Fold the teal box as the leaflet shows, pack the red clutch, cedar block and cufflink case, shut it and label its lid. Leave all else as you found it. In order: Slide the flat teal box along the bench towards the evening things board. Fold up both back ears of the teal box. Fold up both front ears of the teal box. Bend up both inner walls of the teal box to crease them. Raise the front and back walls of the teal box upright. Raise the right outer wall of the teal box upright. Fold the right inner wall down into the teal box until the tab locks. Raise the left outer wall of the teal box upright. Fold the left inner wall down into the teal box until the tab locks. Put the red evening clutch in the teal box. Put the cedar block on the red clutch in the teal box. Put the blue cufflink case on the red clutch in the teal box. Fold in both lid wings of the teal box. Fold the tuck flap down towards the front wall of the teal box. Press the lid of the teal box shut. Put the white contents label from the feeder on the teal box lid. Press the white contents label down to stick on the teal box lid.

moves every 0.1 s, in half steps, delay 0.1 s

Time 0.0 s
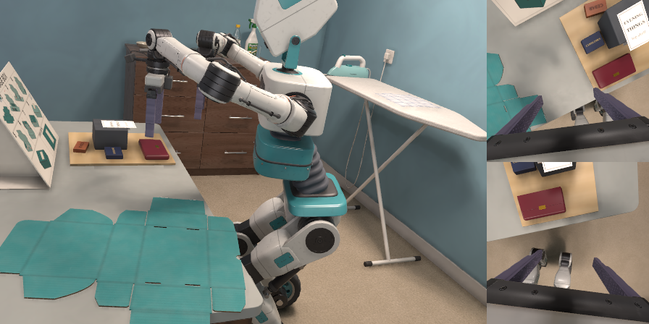C521 R474622666500600500499500600128e487567739 L445617590500600500499500600128e493561532

hold
B496500504
B487500514
B475499527
L503498497 B462499540
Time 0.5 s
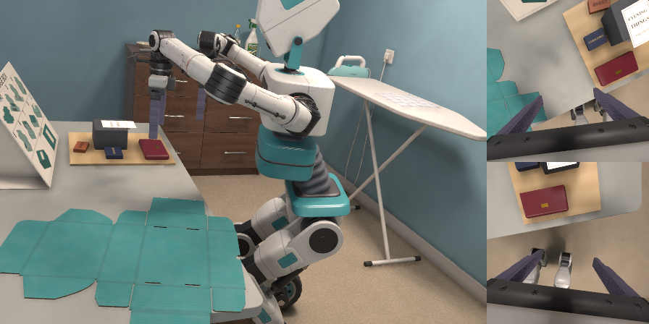C521 R477622664501600500496500600128e488567738 L450617586500600500496500600128e497561531

R501498499 B452498551
B445497559
R501500499 L503500500 B440496564
B438496566
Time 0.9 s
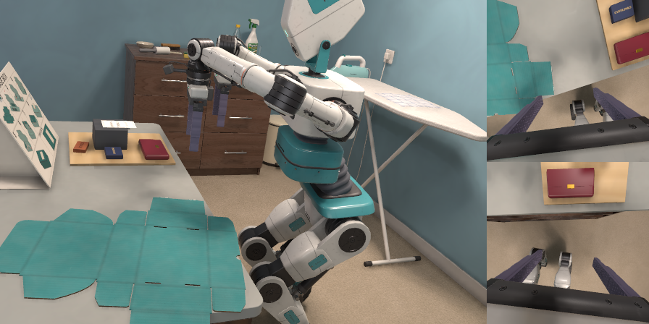C521 R492622653501600500482500598128e493567727 L477617573500600500482500598128e533561524

B439496566
B442497563
B448497556
B456498547
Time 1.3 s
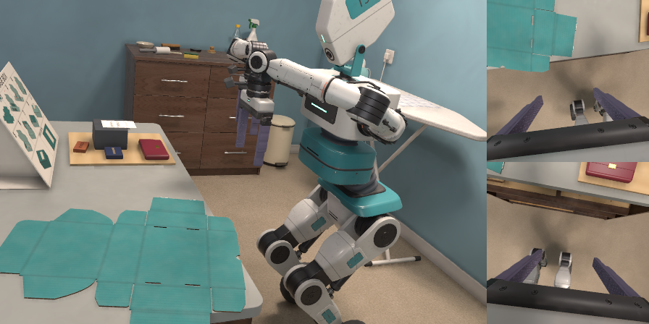C521 R521622641500600500461500592128e504567714 L523617559500600500461500592128e584561524

B467499536
L497500500 B479499523
R497500500 B492500511
R497500503 L496502501 B504500509
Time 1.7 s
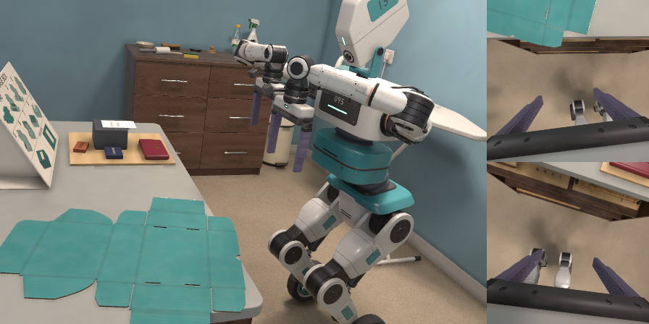C521 R533622638500600500452500588128e511567708 L544616557499600500452499588128e612561528

B514500518
R499502499 L499502499 B523501534
B530502548
B537502559
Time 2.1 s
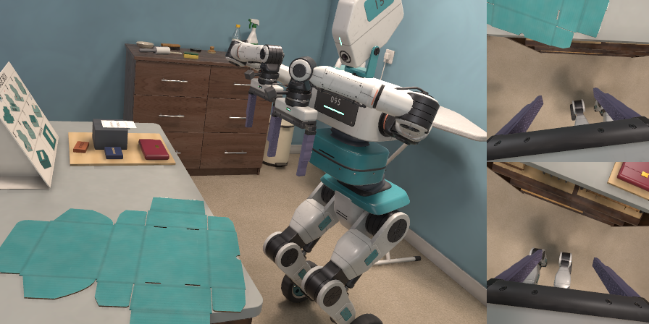C521 R528622627500600500446500584128e503567699 L545616547500600500446500584128e615561525

R500500497 L501500499 B541502566
L501500499 B544503570
B544503570
B542503567
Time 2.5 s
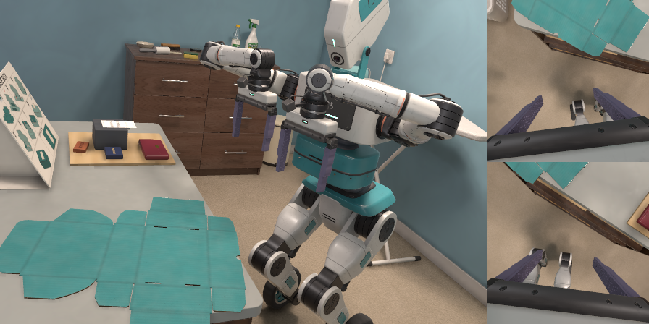C521 R520622598500600500430500571128e482567664 L553616523500600500430500571128e626561516

B538502561
B532502551
B524501539
L499500501 B515501524
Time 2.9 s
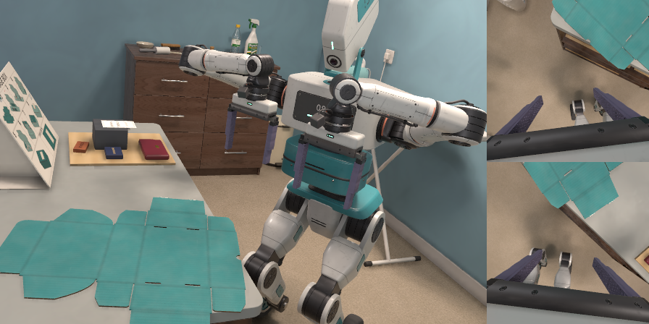C521 R519622571500600500418500558128e468567628 L564617503500600500418500558128e637561509

R500500503 B507500509
R498500504 B507500493
L499498501 B515499478
B527499463
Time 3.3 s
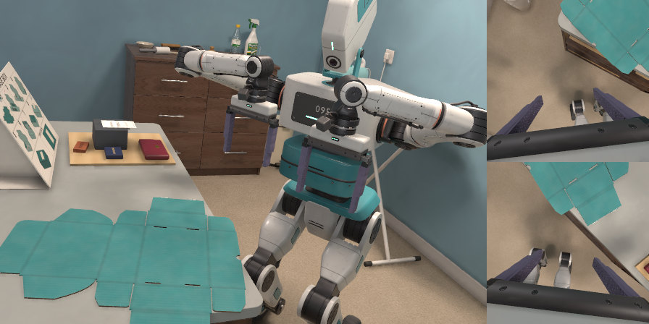C521 R517622567500600500418500557128e465567619 L563616499499600500418500557128e639561506

L496502498 B539498451
B547498441
L497502500 B552497434
R499500501 B555497430
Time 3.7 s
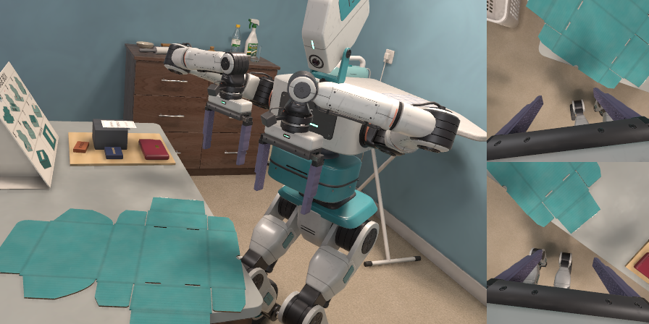C521 R498622566500600500428500569128e456567625 L532616492500600500428500569128e612561489

L499500501 B555496429
B552496432
B547497439
B540498449
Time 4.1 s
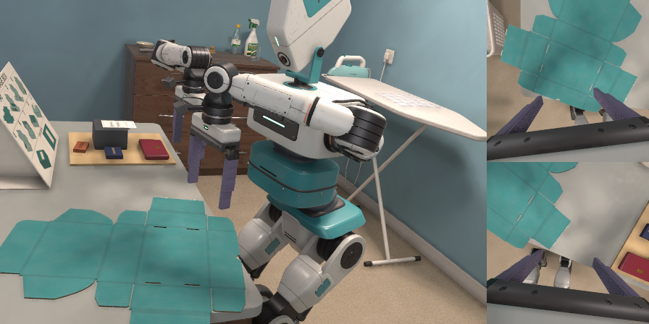C521 R472622569500600500444500583128e445567636 L490617489500600500444500583128e566561469

B530499460
B519499474
L503498500 B508500489
R503500497 L503498497
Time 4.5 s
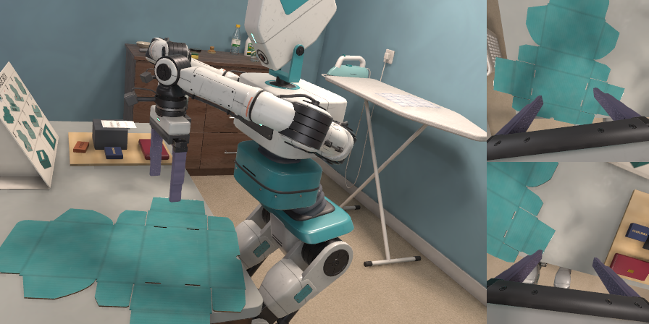C521 R460622573501600500453500588128e439567644 L469617492500600500453500588128e538561463

hold
R500500500
hold
hold
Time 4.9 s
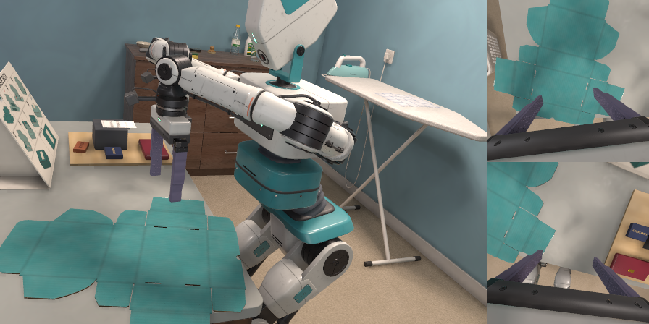C521 R460622573500600500453500588128e439567643 L470616491500600500453500588128e538561462

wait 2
L500502506503500500500
L501504513507498502500
L500506521511496501500
L500506533517494501500e504506496
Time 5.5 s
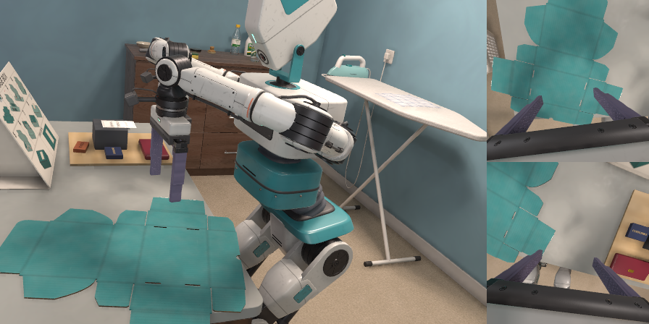C521 R460622573500600500453500588128e439567644 L470617493499600503452497588128e539562462

L498506542524492500500e509504495
L499504552530490500500e509510492
L498500561534486502500e512516489
L498496566540484502500e513518488
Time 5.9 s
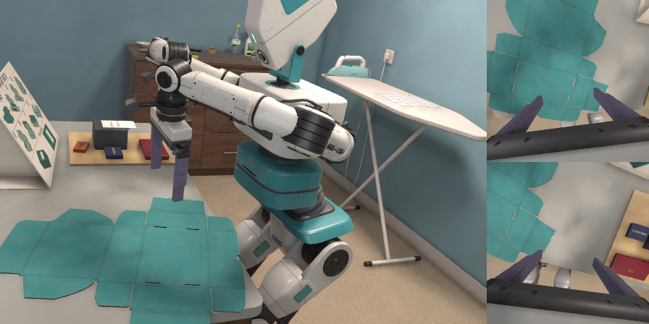C521 R460622573500600500453500588128e439567644 L470618500499599516448485584128e540564461

L496486573545482500500e516516488
L495476578551478497500e518520487
L492466577554472494500e518524487
L486450574557468492500e522524486
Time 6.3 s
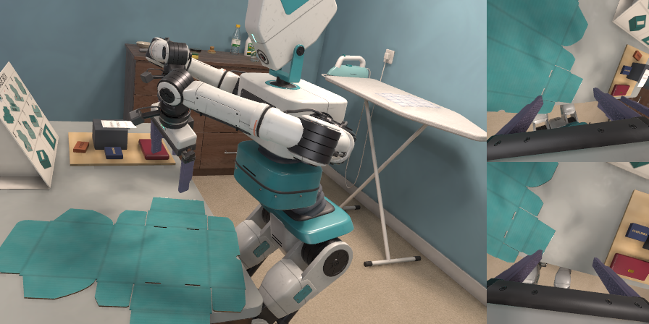C521 R460622573500600500453500588128e439567644 L469615518494586550436458565128e543567458

L481436568563466489500e522526486
L474426555567462485500e525526486
L467416538569458481500e528530486
L458408519572456475500e529528487
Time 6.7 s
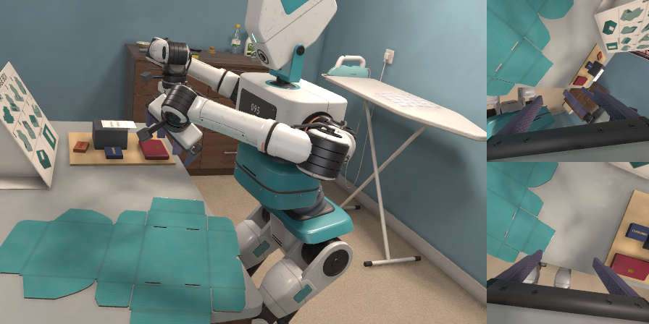C521 R460622573500600500453500588128e439567644 L465602532482556581420444521128e548573455

L449404497575454470500e532530487
L442408472577452466500e533526489
L438416443580450460500e539528489
L432432419582450456500e537528491
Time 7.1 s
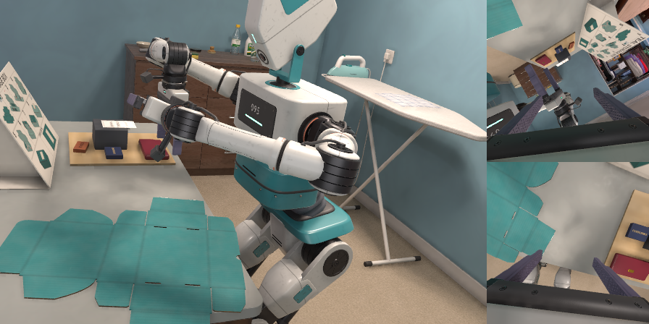C521 R460622573500600500453500588128e439567644 L454581532458513590412468464128e555578453

L429454403582452450500e532522493
L422480398585452442500e519516497
L414510408587456435500e501514499
L411540435584462429500e476504503
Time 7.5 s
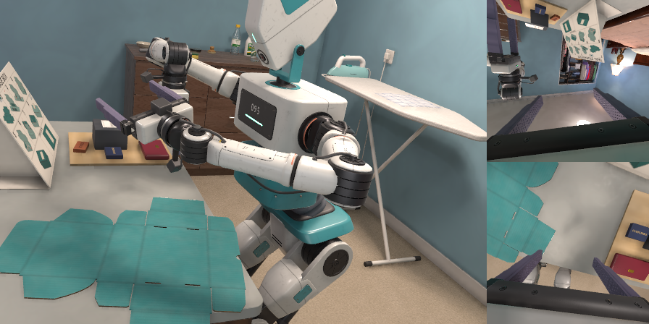C521 R460622573500600500453500588128e439567644 L438571512427486566434535434128e561583451

L414566467580466425500
L425590498574470420500
L442608517568470420500
L465620526561468418500
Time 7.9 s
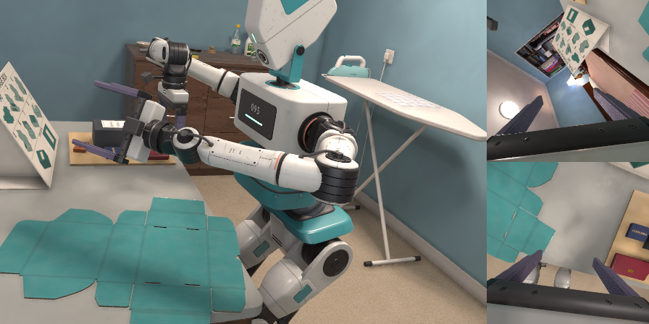C521 R460622573500600500453500588128e439567643 L420585503408503539488593464128e553581453

L493632528555466418500e444476521
L516626515548460422500e454476520
L533612492541454426500
L543590461535448434500
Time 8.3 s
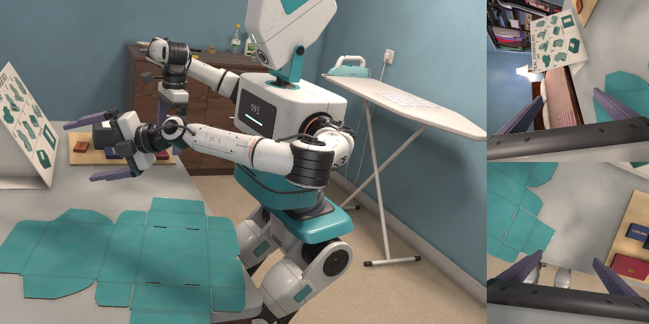C521 R460622573500600500453500588128e439567643 L417612508414545525549587511128e541577457

L553566433530442441500
L560546414527438449500e504496499
L563530406524436454500e507504496
L570522407522436459500e512502495
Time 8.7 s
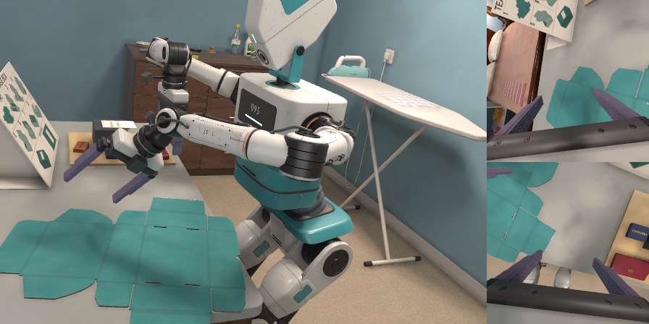C521 R460622573500600500453500588128e439567643 L428628495435576507566551555128e539575458

L576514418519438461500e516500494
L579508429517444465500e512502495
L578506440516448467500e512502495
L576502450513452470500e510500496
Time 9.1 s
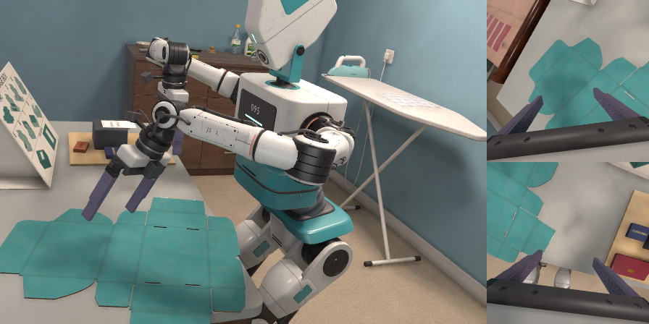C521 R460622573500600500453500588128e439567644 L444631477460591496543522588128e543576456

L573496461511456471500e509498498
L567492469510462475500e509498498
L562492476508468476500e510504496
L556492482508472479500
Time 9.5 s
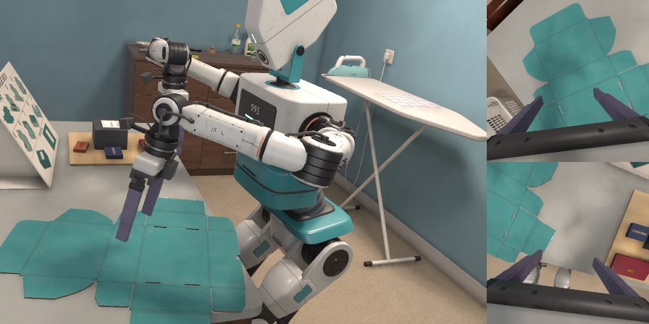C521 R460622573500600500453500588128e439567644 L460631468481598496514507599128e545576455

L546494485507476481500
L539492489505480485500
L532494493503484489500
L522494494502490493500
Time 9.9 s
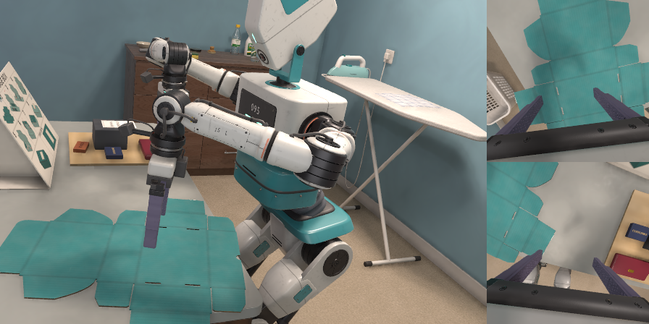C521 R460622573500600500453500588128e439567644 L471629465496600499495501600128e547576455

L513496496500494494500
hold
hold
R508514461500508500480 L500546500500500500460
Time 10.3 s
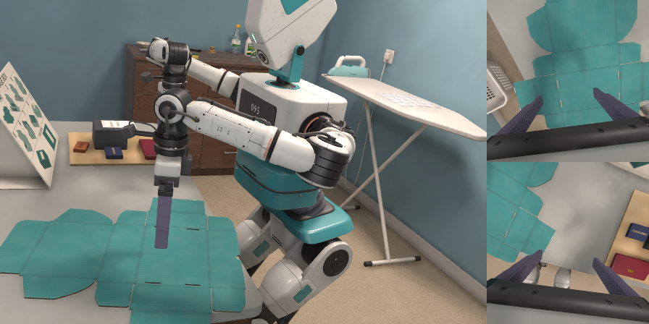C521 R460622573500600500453500588128e439567644 L475628464500600500490500599128e548575455

R513530421500518500460 L500592500500500500460
R516536405500522500460 L500610497501500499460
R516534407500520500460 L500598500
R515534409499520501460 L501560501500500503460
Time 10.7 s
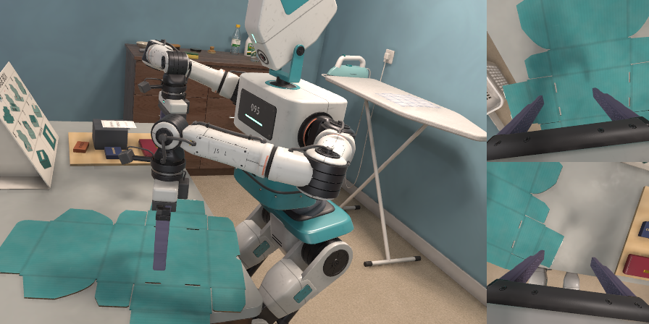C521 R463627559501600501463500593107e438568629 L475644464501600500490500599113e548582454

R515536409499522501460e517504415 L500522500500500503460
R514542412499522501460 L500500500500500500460
R513550416497520500464 L499498501500500500460
R512564427497518500500 L499500501500500500460
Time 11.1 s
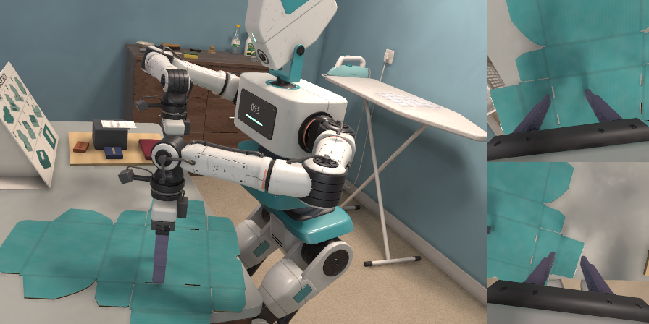C521 R466635539500600501478499598054e442569610 L475652464500600500489500599088e549585453

R509570438499516501500 L500500500500500500473
R506560456499510501500
R504542475
R501520489
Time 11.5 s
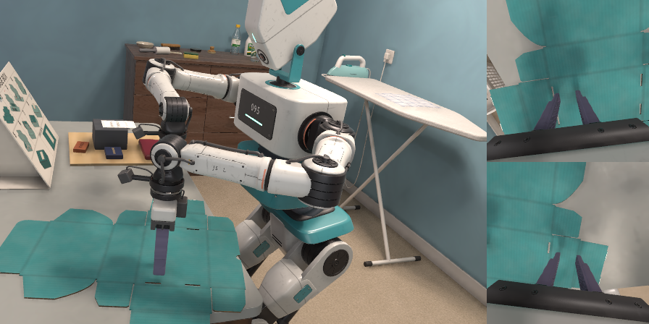C521 R468649526500600501489499599040e446577597 L475652464500600500489500599040e549586453

R500508497
hold
hold
hold
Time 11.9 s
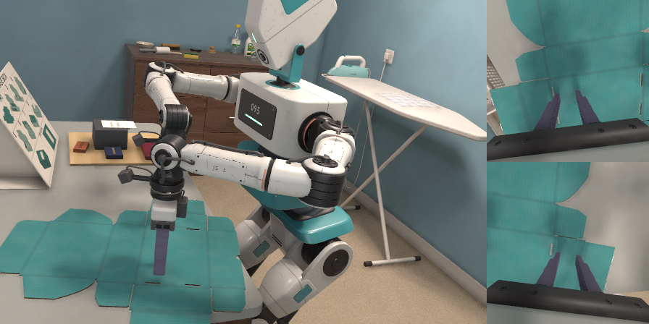C521 R468652525500600500489500599040e446578596 L475652464500600500489500599040e549586453

R500512500 L500512500
R500524500 L500524500
R500524500 L500524500
R499516501 L500516500
